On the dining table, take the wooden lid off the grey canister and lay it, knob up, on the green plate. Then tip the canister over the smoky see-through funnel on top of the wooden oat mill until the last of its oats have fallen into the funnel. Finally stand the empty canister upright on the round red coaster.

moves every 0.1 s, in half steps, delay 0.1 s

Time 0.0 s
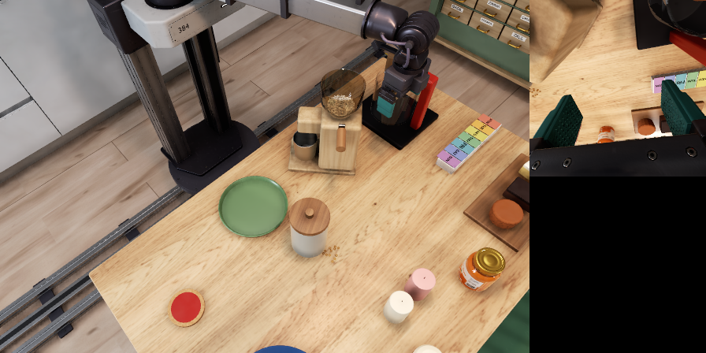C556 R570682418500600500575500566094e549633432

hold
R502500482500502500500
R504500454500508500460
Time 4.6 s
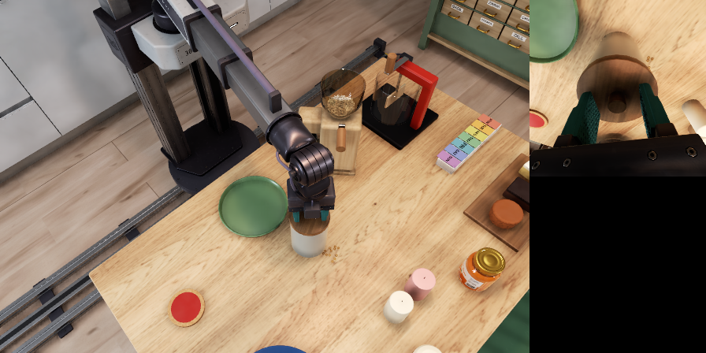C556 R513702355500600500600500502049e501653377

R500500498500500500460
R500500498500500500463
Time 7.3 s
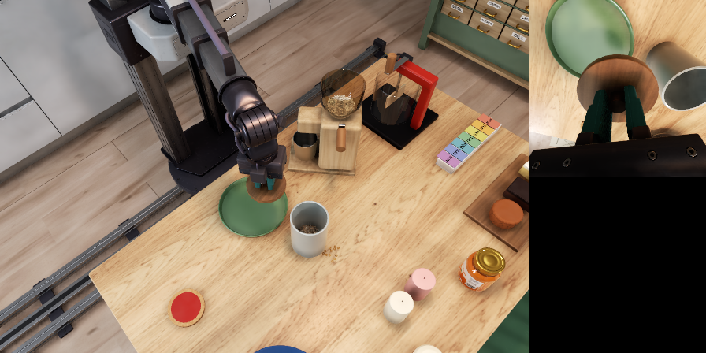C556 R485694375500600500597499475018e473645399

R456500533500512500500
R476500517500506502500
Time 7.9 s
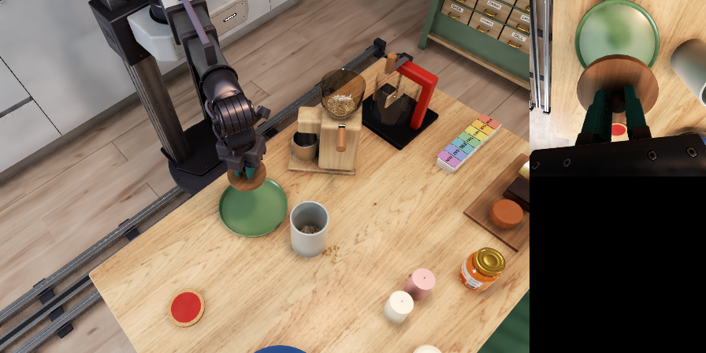C556 R477694381500600500595500468018e468645404

R500504500
R500512500e500512500
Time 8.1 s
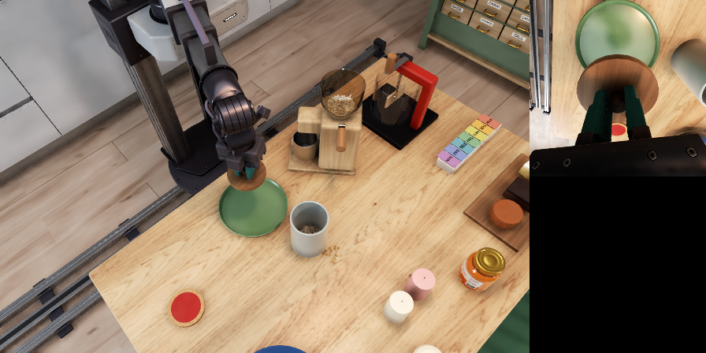C556 R477694381500600500595500468018e468645404

R500526500e500526500
R500540500e500538500
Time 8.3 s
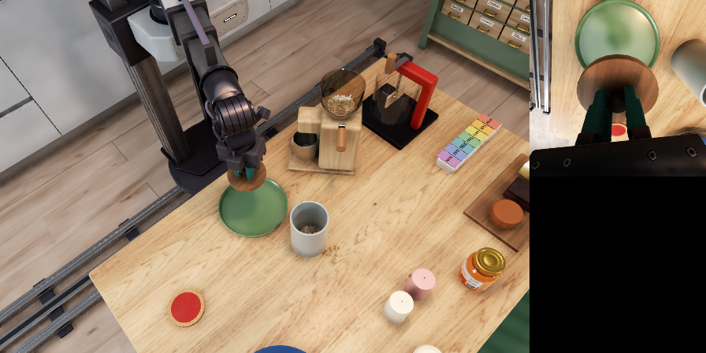C556 R477694381500600500595500468018e468646404

R500552500e500548500
R500562500e500550500
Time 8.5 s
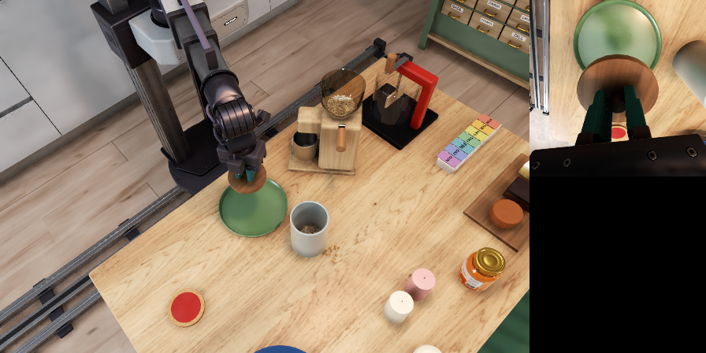C556 R477699381500600500595500468018e468652404

R500562500e500550500
R500564500e500550500
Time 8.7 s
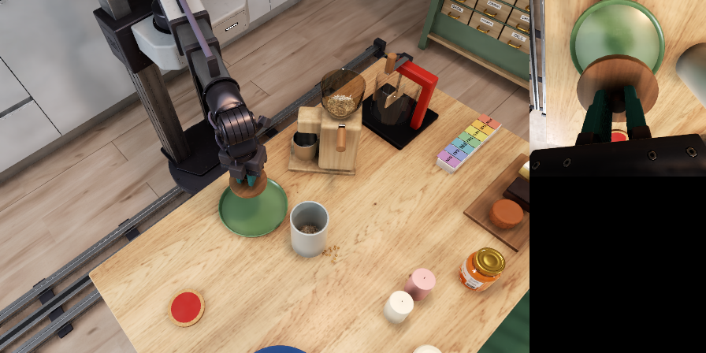C556 R477704381500600500595500468018e468657404

R500562500e500550500
R500562500e500550500
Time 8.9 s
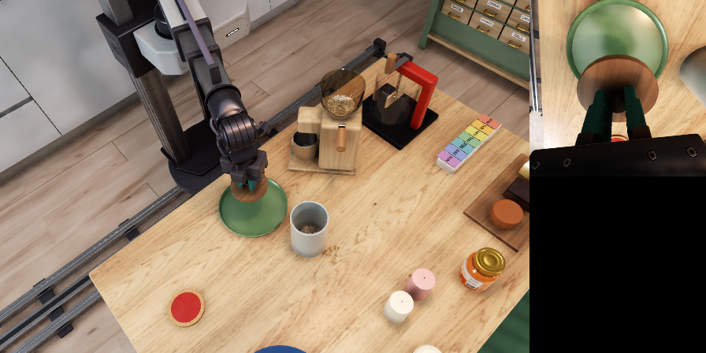C556 R477708381500600500595500468018e468659404

R500564500e500550500
R500562500e500548500
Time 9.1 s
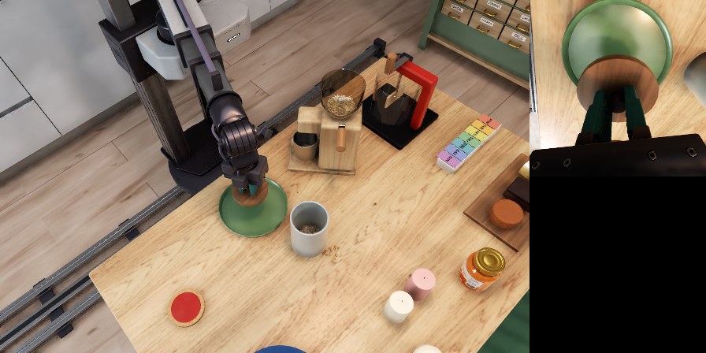C556 R477714381500600500595500468018e468667404

R500560500e500548500
R500562500e500550500
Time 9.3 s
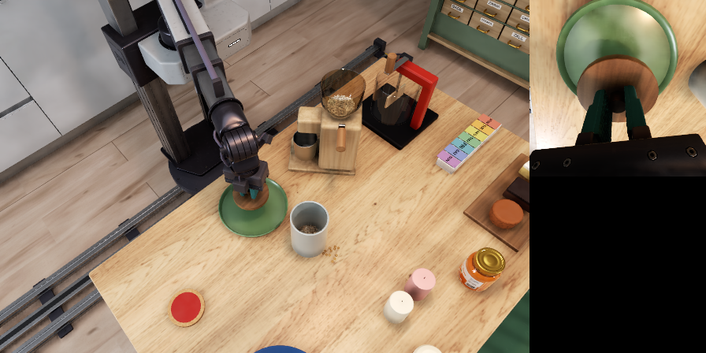C556 R477719381500600500595500468018e468672404

R500562500e500550500
R500556500e500550500
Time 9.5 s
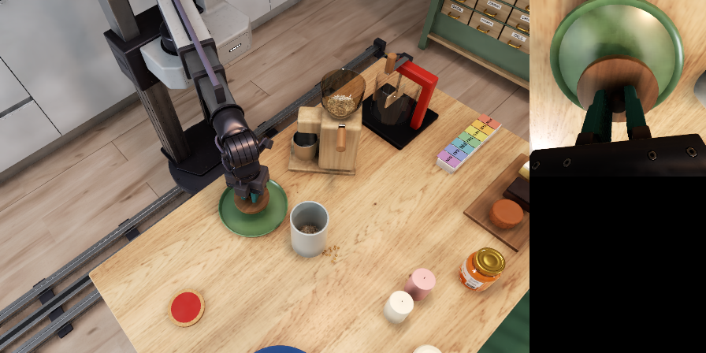C556 R477724381500600500595500468018e468677404

R500546500e500546500
R500528500e500530500
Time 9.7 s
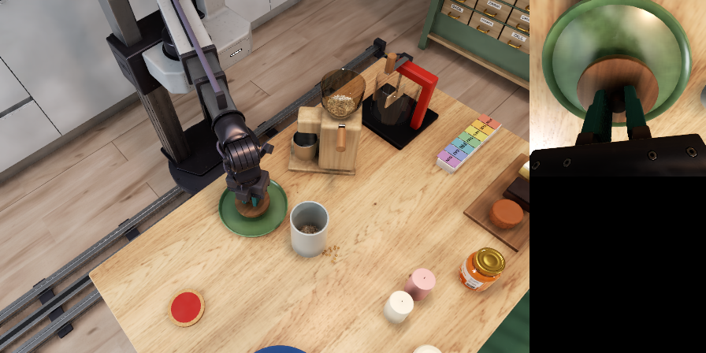C556 R477729381500600500595500468018e468681404

hold
hold
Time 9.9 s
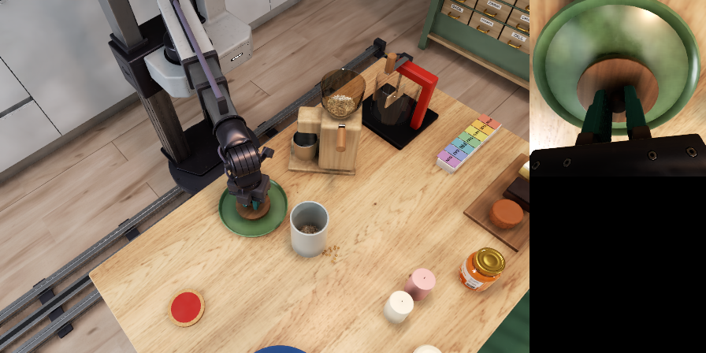C556 R477732381500600500595500468018e468683404

hold
R500500500500500500530
hold
